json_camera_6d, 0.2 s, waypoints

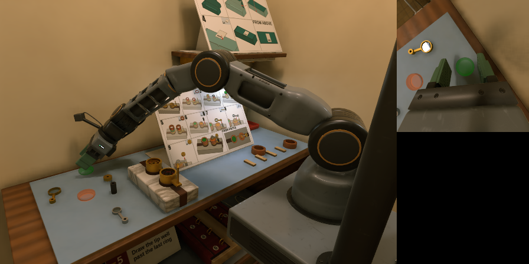R -363 87 801, -71 69 9, -24 -36 90, 56. Base. Camera 1291, 3 -93 -36
{"arm": {"position": [-0.363, 0.087, 0.801], "rotation": [-0.657, -0.623, -0.425, -0.240, -0.361, 0.901], "gripper": 0.056}, "base": [0.000, 0.000, 0.000]}

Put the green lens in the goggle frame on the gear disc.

{"arm": {"position": [-0.368, 0.095, 0.803], "rotation": [-0.657, -0.624, -0.424, -0.240, -0.360, 0.901], "gripper": 0.056}, "base": [0.000, 0.000, 0.000]}
